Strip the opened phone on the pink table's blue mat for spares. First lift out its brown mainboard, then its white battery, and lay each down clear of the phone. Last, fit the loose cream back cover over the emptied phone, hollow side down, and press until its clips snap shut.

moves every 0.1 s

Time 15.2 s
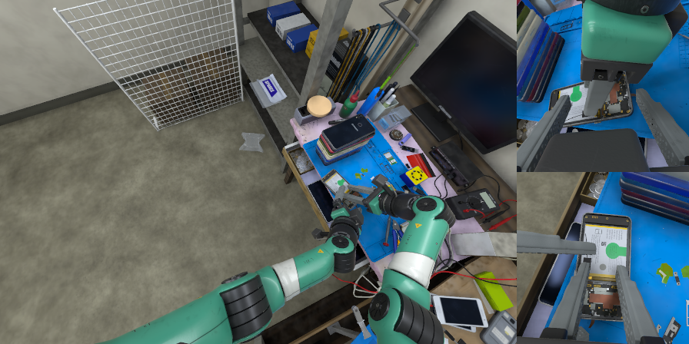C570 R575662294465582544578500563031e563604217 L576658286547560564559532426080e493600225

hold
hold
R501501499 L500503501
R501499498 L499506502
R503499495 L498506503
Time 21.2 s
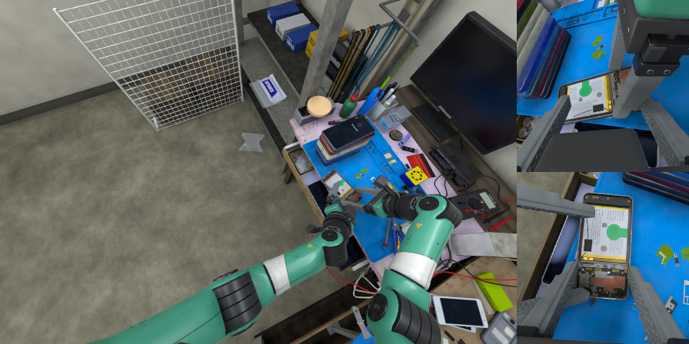C570 R578662289471588537579500562061e563605217 L572658288548560564559532426080e488606225

R499500500 L486477470507504492500
R499498500 L489482476506503493500
R499494500
R501488499
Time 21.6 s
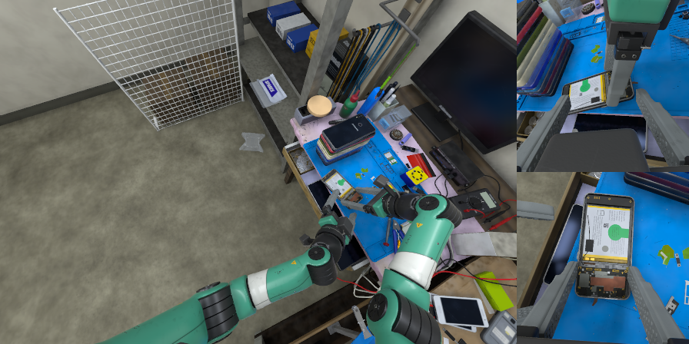C570 R578662289471588537579500562061e563604217 L568652280555552566559532426080e478616219

R503483499
R503487498 L500499500
hold
hold
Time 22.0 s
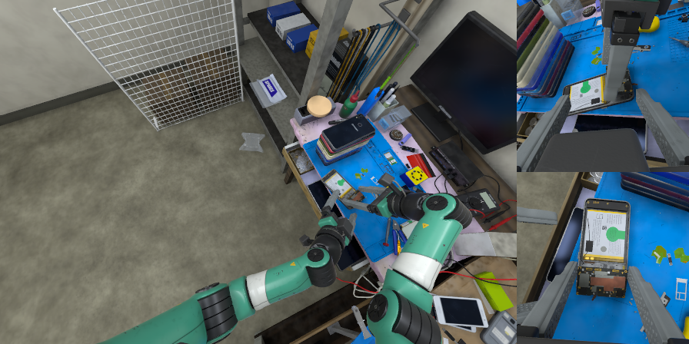C570 R579658288471588537579500562061e563605216 L569651280555551566559532426080e478616218

R500499500
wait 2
R503500498500501500500
R518501490498507499500
R536502479497514498500
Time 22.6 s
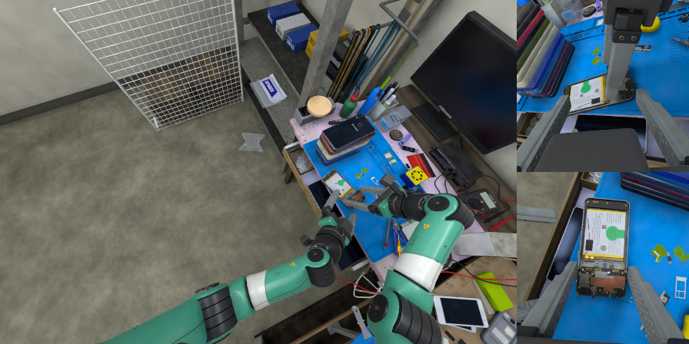C570 R580658288472588537580500561061e563605216 L568651280555551566559532426080e478616218

R550503470495519497500
R552505467495520497500
R538511476496515498500
R521517487
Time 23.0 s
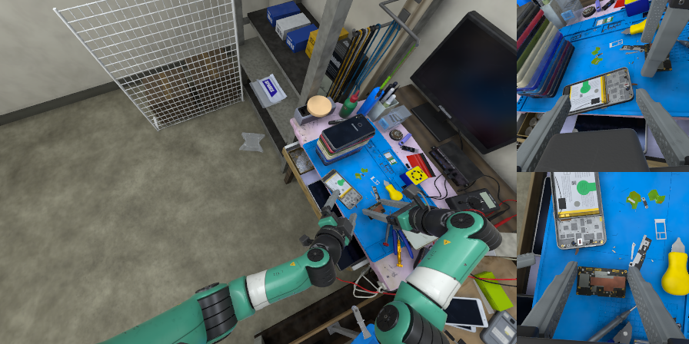C570 R595659278482591538590500543061e567607211 L569651280555551566559532426080e478616219

R507517496
R502512499
R500507500
R500505500
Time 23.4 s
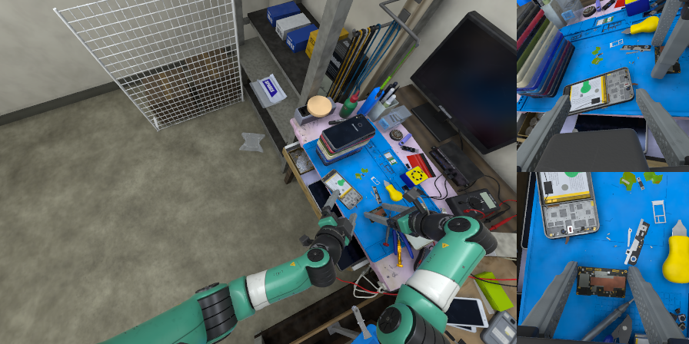C570 R597663277483591537591500541061e567607210 L568651280555551566559532426080e478616218

hold
hold
hold
R500501500500500500510
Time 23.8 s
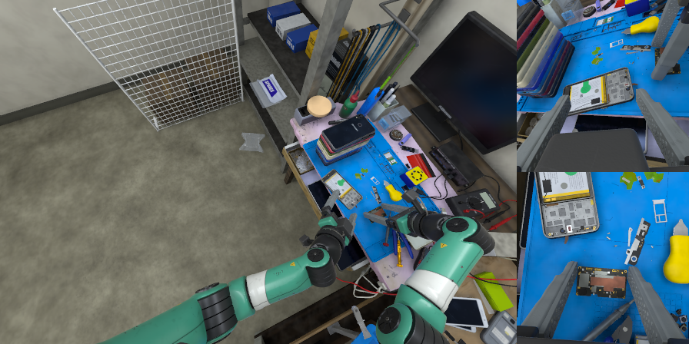C570 R597664277483591537591500541061e567607210 L569651280555551566559532426080e478616218

R500501500500500500509
hold
hold
hold
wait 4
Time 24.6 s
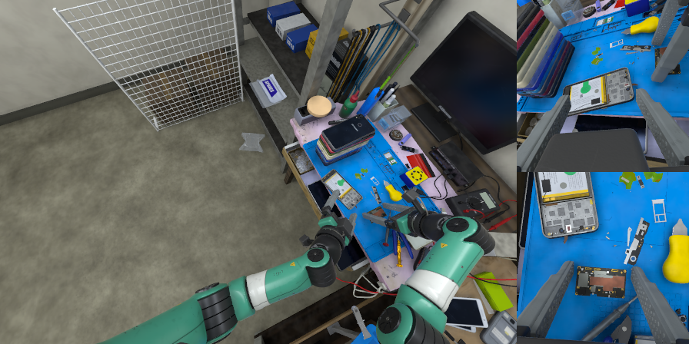C570 R597664277483591537591500541070e567607210 L569651280555551566559532426080e478616218

R499490500
R496480502500500500496 L499501502499500500500
R483479512501496501500 L494504509494500497500
R469486525502491501500 L490506518489500494500
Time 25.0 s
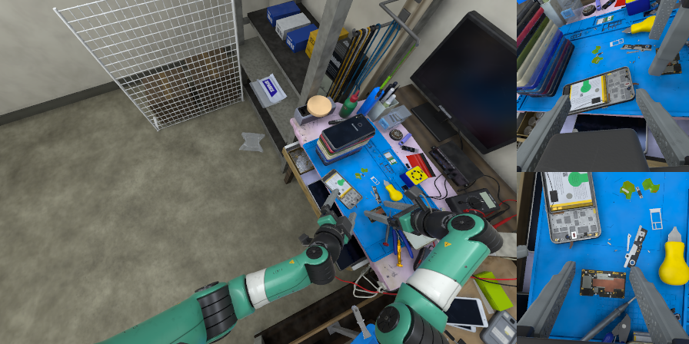C570 R595659279483591537591500542066e567607211 L568652282556552565559529425080e477616219

R456494535503487502500 L485508525485500491500
R450497539503485502500 L486509529483499491500
R450497539504485503500 L498514531485499496500
R451498537504485503500 L511519530488498502500
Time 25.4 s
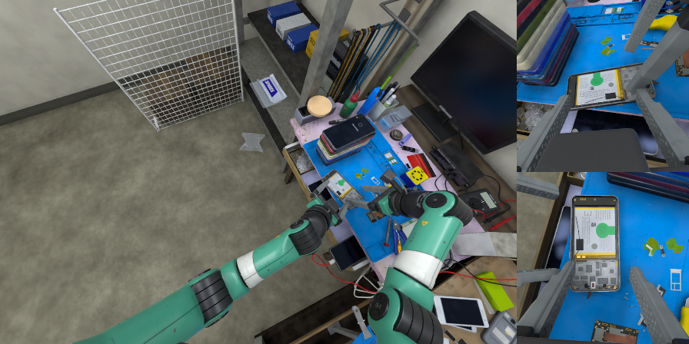C570 R580658291476590537583499556063e563604217 L565656291559558556562511422079e475616225

R461501532503490502500 L514516523492499505500
R463503525
R501501497500501500500 L499500499500500500500
L495501502500499501496
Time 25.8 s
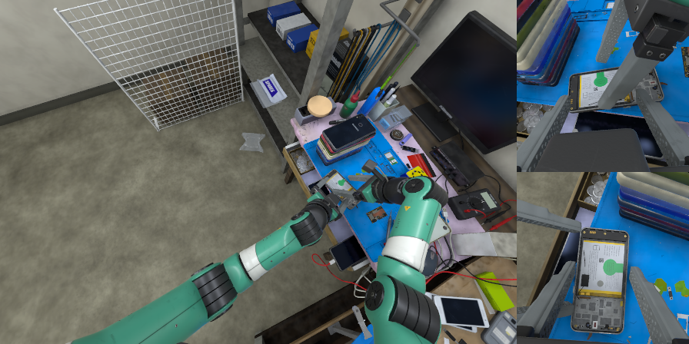C570 R574659297473589537579498561066e560599223 L564657293559560554561510422080e477614228

hold
hold
hold
L494497496502500499503
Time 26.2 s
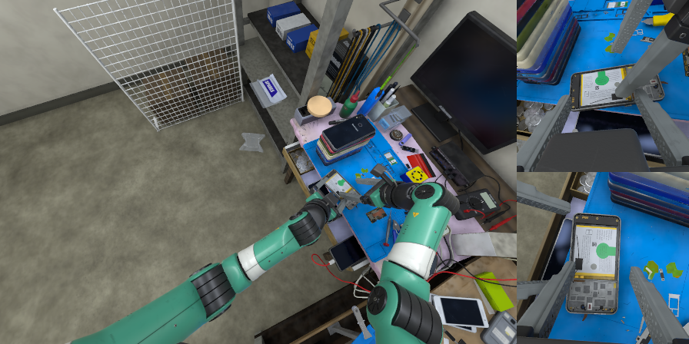C570 R577658295474589538580498560066e562601221 L564656293559561554561510422077e476615228

R502501498 L492495489503499497500
R494500501499498501500 L491495488
R484500506499497503500 L495497491502500498500
R480501511499497503500
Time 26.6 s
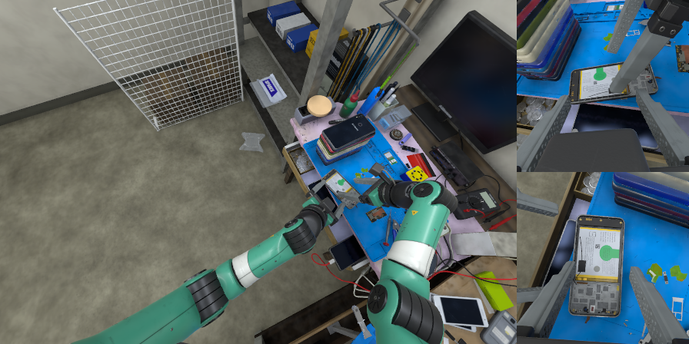C570 R575659296472589537579499561066e562600221 L562655289560558556562510422080e472618225

R481503514 L502501503500500500500
R487504510 L511507513497499504500
L519513522495499507500
L519511522495499507500
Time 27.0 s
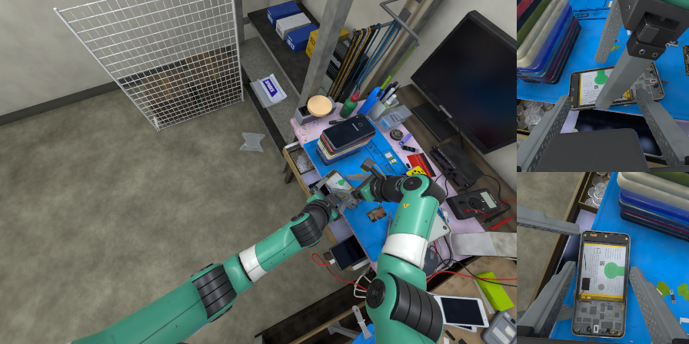C570 R570659299471589536578500562066e560598224 L565658294557562554562511422080e477614228

hold
hold
hold
L500501500
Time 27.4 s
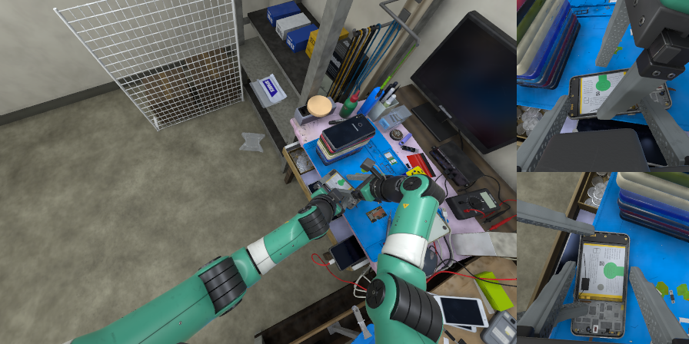C570 R570660299471589536578500562066e560598224 L567659296555564553562511422080e482609231

hold
hold
hold
R498504501501500500500 L503503502500501499500
R497508501 L506506503499501499500
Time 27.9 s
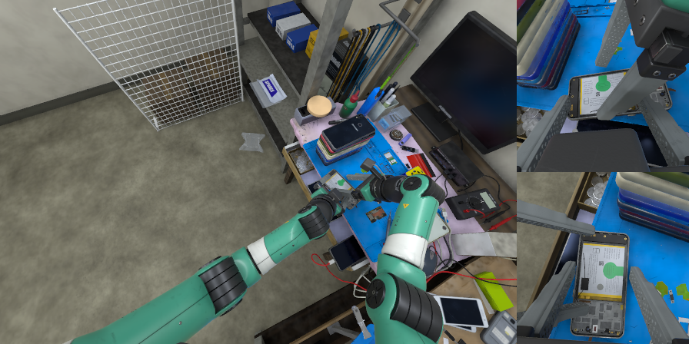C570 R571660299471589536578500562066e560598224 L567659296555564553562511422080e482608232

R497511501 L506508504
R499510501 L503507503
hold
R500503500 L499502502
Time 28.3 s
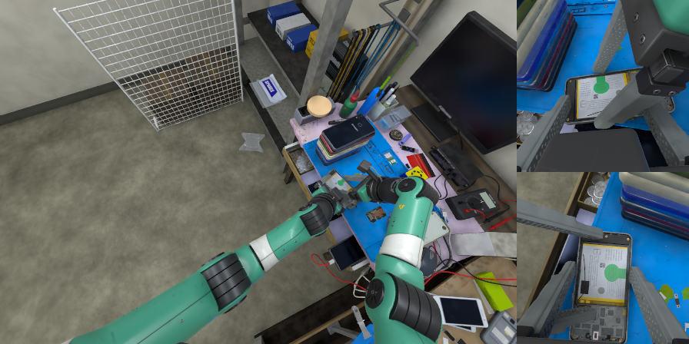C570 R570662299471588537578500562066e560598224 L569661297556564552562510422080e484606233

L498500503
L498500503
hold
R500503500500500500500 L498500502
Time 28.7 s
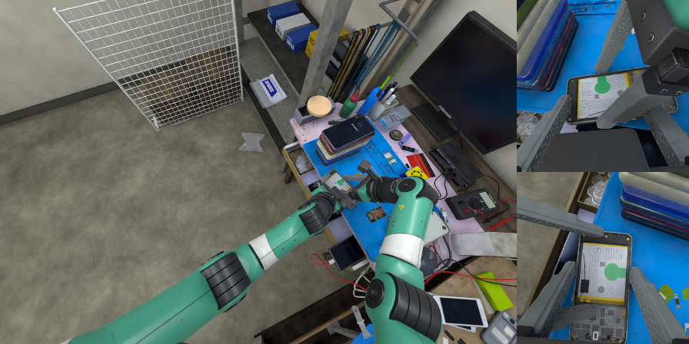C570 R570662299471588537578500562066e560598224 L568661298556564552562510422080e484606234

L499499500
hold
hold
L500499501
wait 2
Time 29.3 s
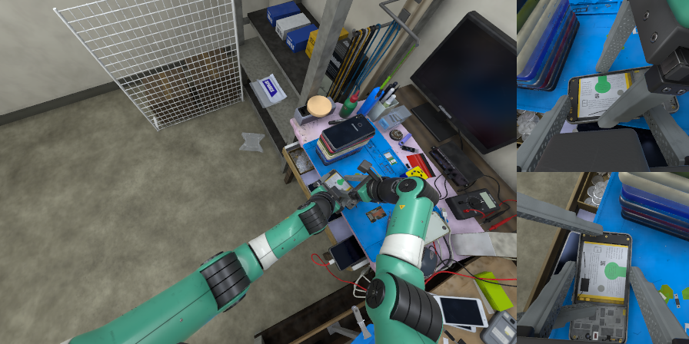C570 R570662299471588537578500562066e560598224 L568661298556564552562510422080e483606234

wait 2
L501499499
hold
L501500498
L500502499
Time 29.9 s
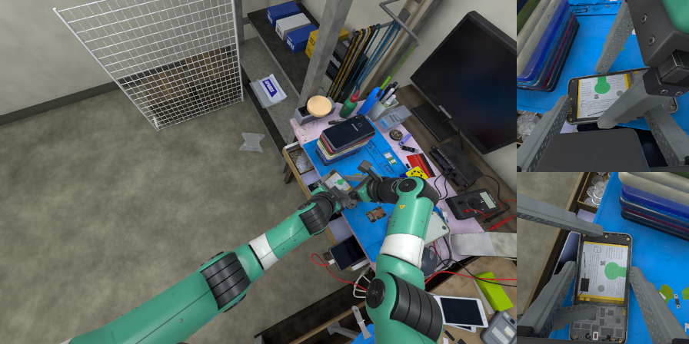C570 R570662300471588537578500562066e560598224 L568661297556564552562510422080e484606234

L500502500
L499502502
hold
L498500503
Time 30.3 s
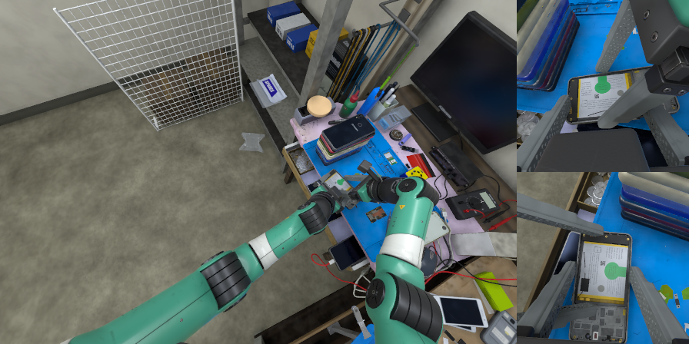C570 R570662300471588537578500562066e560598224 L568661298556564552562510422080e484606234

hold
L498499501
L498498501
R500503499 L498497501
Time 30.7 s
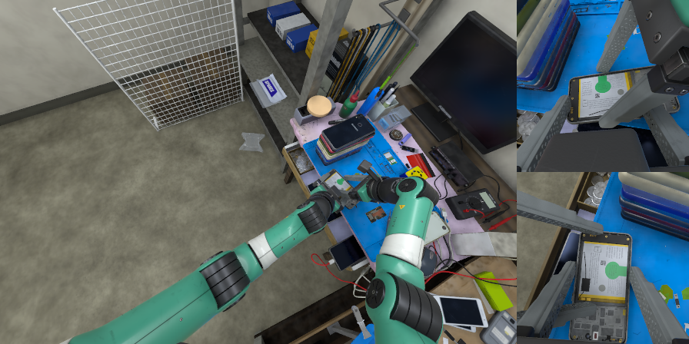C570 R570662300471588537578500562066e560598224 L568661298556564552562510422080e483606234

L499496501
L500495501
L500495500
L500496500
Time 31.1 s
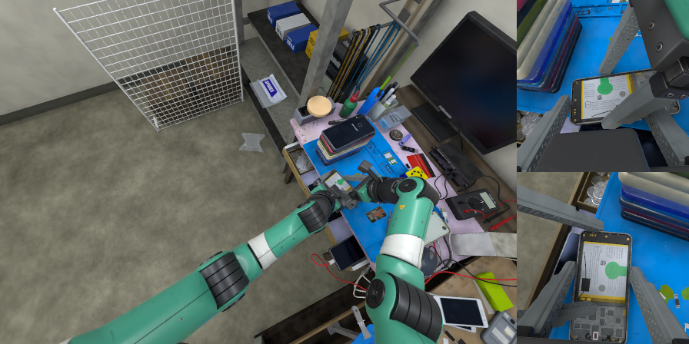C570 R570662299471588537578500562066e560598224 L568659298556564552562510422080e483606234

hold
L500499500
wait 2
L501502498
L502504497
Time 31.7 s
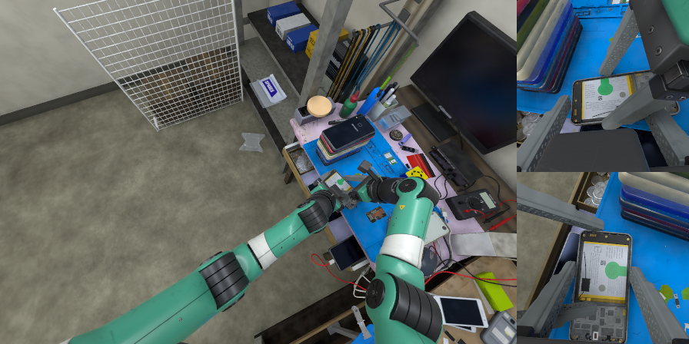C570 R570662300470588537578500562066e560598224 L568659298556564552562510422080e483607234

L502507497
L501507498
L500506500
L499503501
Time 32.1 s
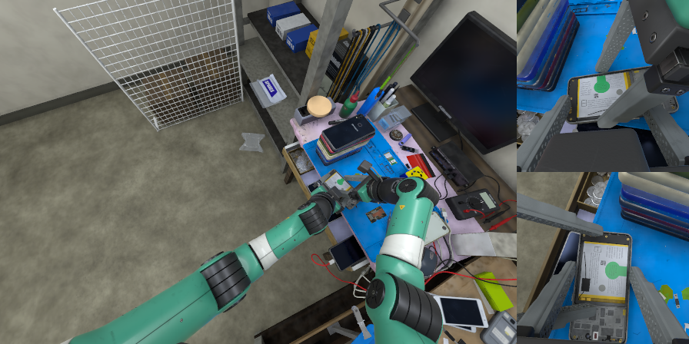C570 R570662300471588537578500562066e560598224 L568661298556564552562510422080e484606234

L499501502
L498500502
hold
L498499502
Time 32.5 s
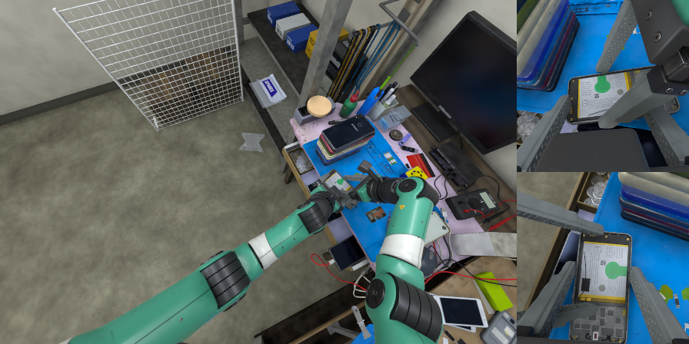C570 R570662300470588537578500562066e560598224 L568661298557564552561509422080e483606234

L498498502
L498497502
L498496502
L498496502
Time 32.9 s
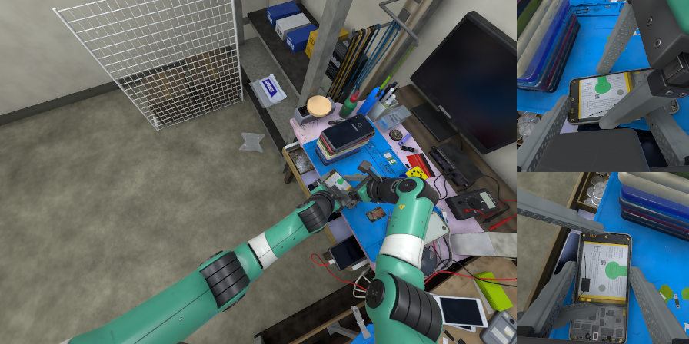C570 R570662300470588537578500562066e560598224 L568660298557564552561509422080e483606234

L498496502
L498496502
hold
hold
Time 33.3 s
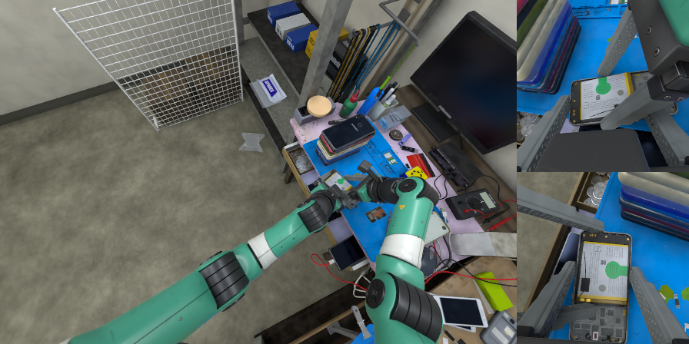C570 R570662300470588537578500562066e560598224 L568659298557564552561509422080e483606234

hold
R500502499
R500501499
R500500499
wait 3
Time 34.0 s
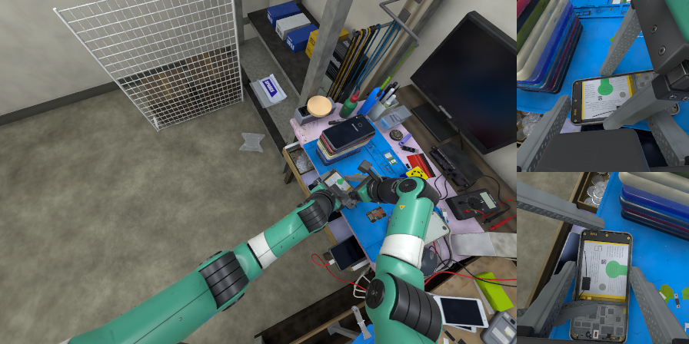C570 R570662299471588537578500562066e560598224 L568659299556564552562510422080e483607234

hold
R500500500500500500494
hold
hold
R500501500500500500494
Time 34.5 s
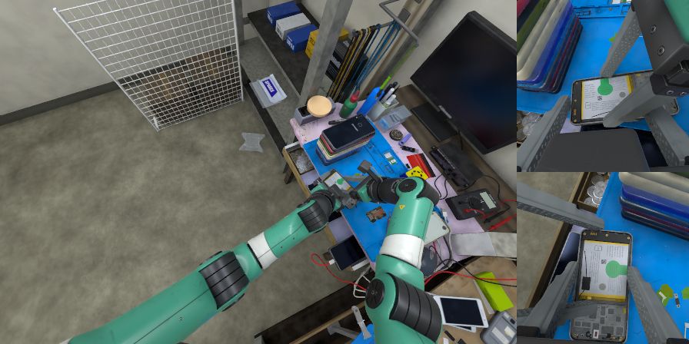C570 R570662299471588537578500562054e560598224 L568659299556564552562510422080e483606234

hold
R500500500500500500494
hold
R500500500500500500494
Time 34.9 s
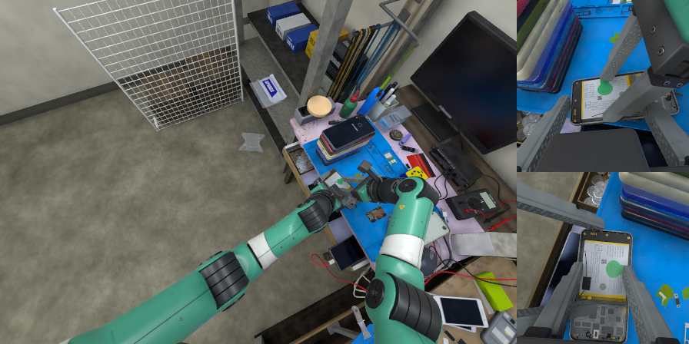C570 R570662299471588537578500562042e560598224 L568659299556564552562510422080e483606234

hold
R500500500500500500494
hold
R500500500500500500494
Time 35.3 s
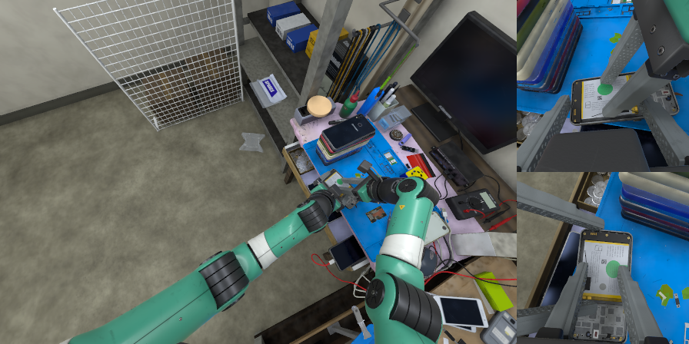C570 R570662299471588537578500562030e560598224 L568659299556564552562510422080e483607234

hold
R500500500500500500494
hold
R500500500500500500494
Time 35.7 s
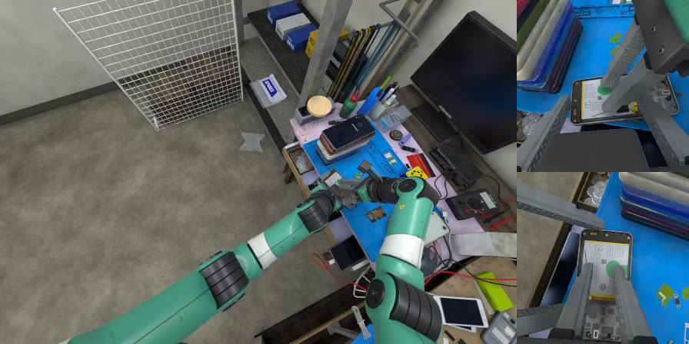C570 R570662299471588537578500562018e560598224 L568659299556564552562510422080e483607234

hold
R500500500500500500494
R500500500
R500500500500500500496
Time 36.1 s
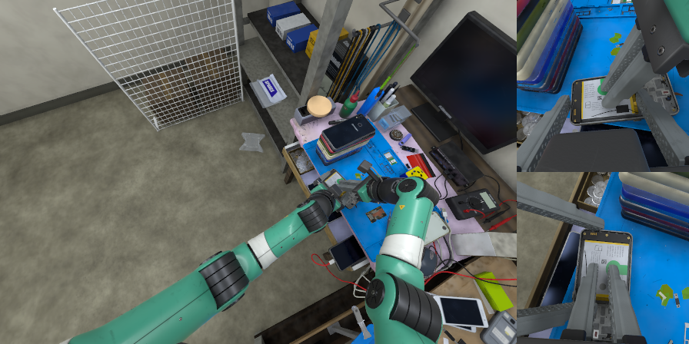C570 R570662299471588537578500562006e560598224 L568659299556564552562510422080e483607234

hold
R500500500500500500497
hold
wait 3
R499499501 L501501498499500499500
